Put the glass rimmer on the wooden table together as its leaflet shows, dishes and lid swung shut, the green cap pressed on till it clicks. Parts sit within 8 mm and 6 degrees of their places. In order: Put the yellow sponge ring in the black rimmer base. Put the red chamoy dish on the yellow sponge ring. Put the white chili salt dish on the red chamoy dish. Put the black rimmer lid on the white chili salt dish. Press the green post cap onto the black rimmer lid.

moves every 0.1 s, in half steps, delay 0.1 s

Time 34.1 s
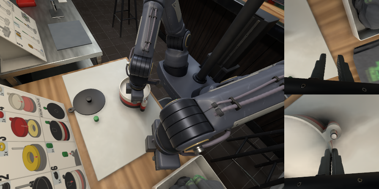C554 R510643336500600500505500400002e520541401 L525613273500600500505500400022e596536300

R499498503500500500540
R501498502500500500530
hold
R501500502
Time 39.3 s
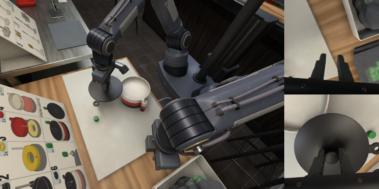C554 R482631349499600500488500401026e517541412 L525613273500600500505500400022e597536300

R605486528502416499500
R594488525501426497500
R571492519501442497500
R548494512500462500500
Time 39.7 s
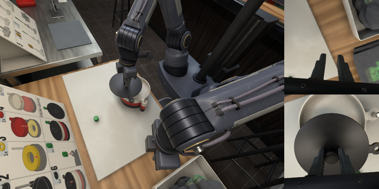C554 R501628354500600500542500409026e523535421 L525613273500600500505500400022e596536300

R528496506500478500500
R512498504
R504498502
hold
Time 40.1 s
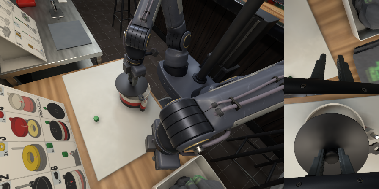C554 R505628355500600500551500414026e525535422 L525613273500600500505500400022e596536300

hold
R512500504
R523502507
R526504507500498500500
R520506506
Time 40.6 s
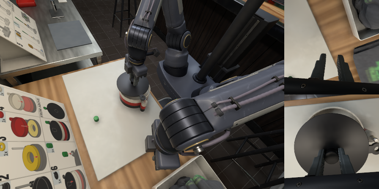C554 R508628355500600500551500414026e526534423 L525613273500600500505500400022e596536300

R511508502
R504510502
R501512502
R501514502
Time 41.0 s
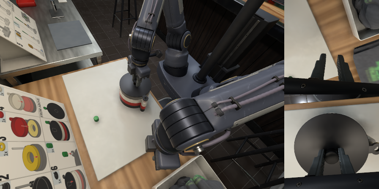C554 R509631356500600500552500414026e525534423 L525613273500600500505500400022e596536300

R501516502
R501518502
R501518502
R501516502
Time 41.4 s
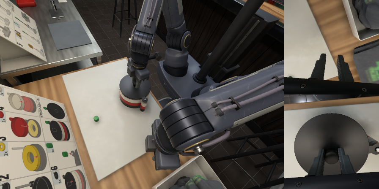C554 R509634356500600500551500414026e524535421 L525613273500600500505500400022e596536300

hold
R501502502
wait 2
R501500502500500500514
hold
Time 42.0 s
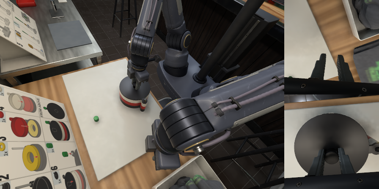C554 R509636356500600500552500414026e524535420 L525613273500600500505500400022e596536300

hold
hold
hold
hold
R503488501
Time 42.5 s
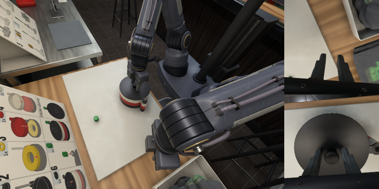C554 R509636356500600500551500414040e524535420 L525613273500600500505500400022e596536300

R503468501
R500456500
R496460498
R478470481
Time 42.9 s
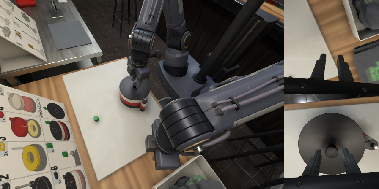C554 R509629355500600500551500414040e526534423 L525613273500600500505500400022e596536300

R454484458e468520468
R433494439
R415498426
R409498420
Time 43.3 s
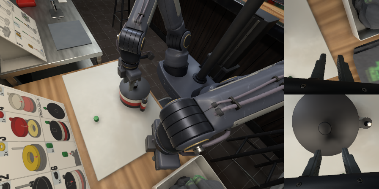C554 R496627343500600500551500414040e518540413 L525613273500600500505500400022e596536300

R407496417498502501500
R412496421
R414496424 L501498502
R429498436
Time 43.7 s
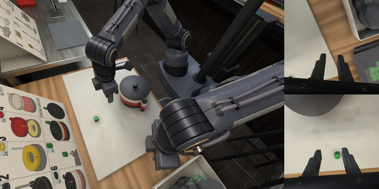C554 R476626326501600500551500414040e510553395 L525613273500600500505500400022e597536300

R445498450
R462512467
R483536485
R495560496
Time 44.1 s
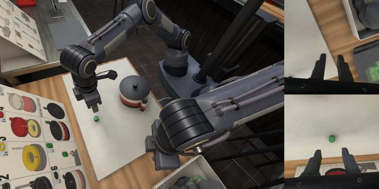C554 R467630318500600500551500414040e507563385 L525613273500600500505500400022e597536300

R498576501
R501570502
R501552502e485524498
R501528502
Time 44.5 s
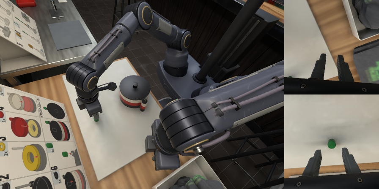C554 R467644317500600500551500414040e504568385 L525613273500600500505500400022e597536300

hold
hold
hold
R501498502
hold
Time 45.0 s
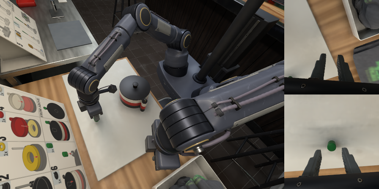C554 R467645317500600500551500414040e504568385 L525613273500600500505500400022e597536300

R499498503
hold
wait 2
R501512502
R501526502
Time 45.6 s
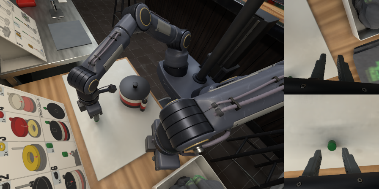C554 R467646317500600500551500414040e503569385 L525613273500600500505500400022e597536300

R501540502
R503544501
R503538501
R502524503
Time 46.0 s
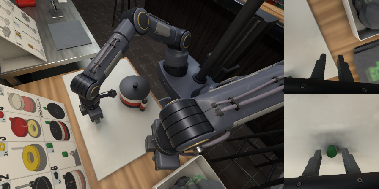C554 R467655317500600500551500414040e502572384 L525613273500600500505500400022e597536300

R502510503
hold
hold
R501498502500500500460
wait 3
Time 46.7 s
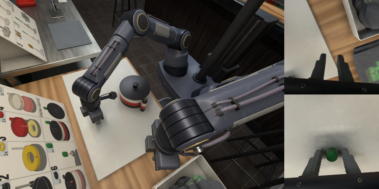C554 R467657317500600500551500414040e502573383 L525613273500600500505500400022e597536300

hold
hold
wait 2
R503496501
R510478505
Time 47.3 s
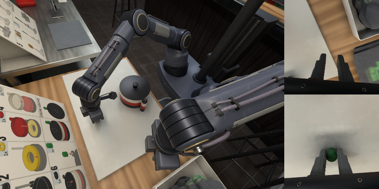C554 R467657317500600500551500414021e502573383 L525613273500600500505500400022e597536300

R525458510
R557438519
R588430527
R605434535
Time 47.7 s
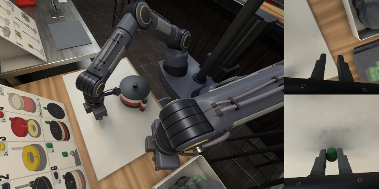C554 R475647320500600500551500414021e507560390 L525613273500600500505500400022e597536300

R613438537
R616444538e543434546
R616448538e542442544
R608456536e541452538
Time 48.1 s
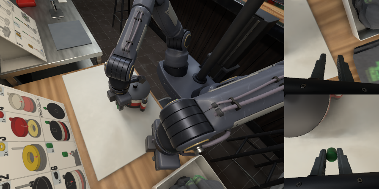C554 R499634327499600499551500414021e517544400 L525613273500600500505500400022e596536300

R590466530e535466530
R565482520
R544494513
R521498508
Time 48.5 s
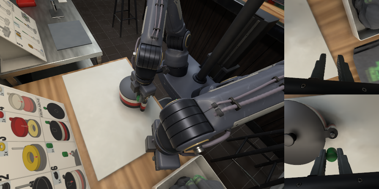C554 R516629333500600500551500414021e523539405 L525613273500600500505500400022e596536300

hold
hold
hold
R511502507
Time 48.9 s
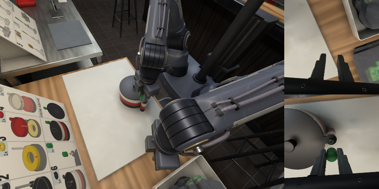C554 R517629333500600500551500414021e523538405 L525613273500600500505500400022e596536300

R519502512
R520504513
R516506511
R510508505
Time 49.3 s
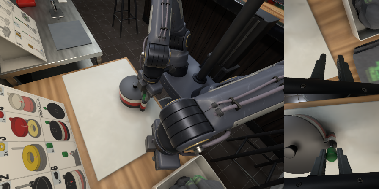C554 R521630335500600500551500414021e524537406 L525613273500600500505500400022e596536300

R504510502
R501514502
R501516502
R501520502
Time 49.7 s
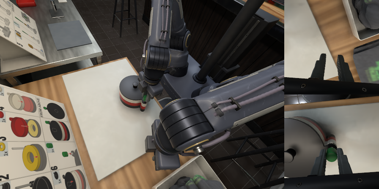C554 R522633335500600500551500414021e524538405 L525613273500600500505500400022e596536300

R501522502
R499522503
R499518503
R501520502
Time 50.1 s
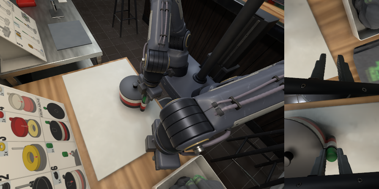C554 R522635335500600500551500414021e523539404 L525613273500600500505500400022e596536300

hold
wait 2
R501512502500500500509
R501504502
R501502502
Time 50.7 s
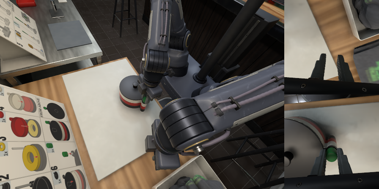C554 R522635335500600500551500414021e523539404 L525613273500600500505500400022e596536300

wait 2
R501500502
R501496502500500500509
R501494502
R501490502
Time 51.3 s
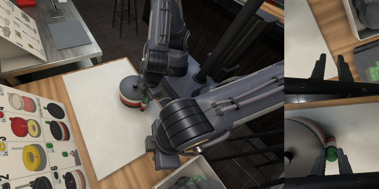C554 R522635335500600500551500414021e524539404 L525613273500600500505500400022e596536300

R501486502
hold
hold
hold
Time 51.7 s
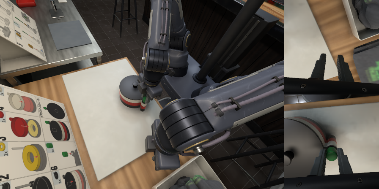C554 R522634335500600500551500414022e524538405 L525613273500600500505500400022e596536300

hold
R501496502500500500528
hold
hold
hold
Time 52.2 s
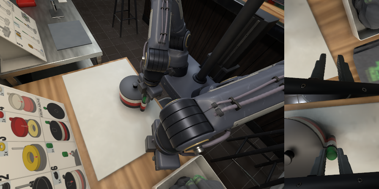C554 R522634335500600500551500414033e524538405 L525613273500600500505500400022e596536300

hold
hold
R501496502
R501480502
R502458503
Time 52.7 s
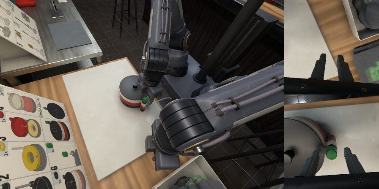C554 R522633335500600500551500414050e524538405 L525613273500600500505500400022e596536300

R511432514
R526414526
R546418547
R558434562
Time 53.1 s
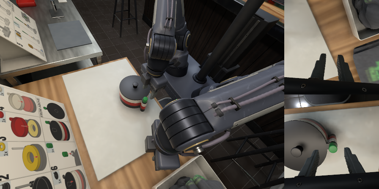C554 R525618339500600499551500414050e530532415 L525613273500600500505500400022e596536300

R560448564
R551460555
R538474537
R525484524
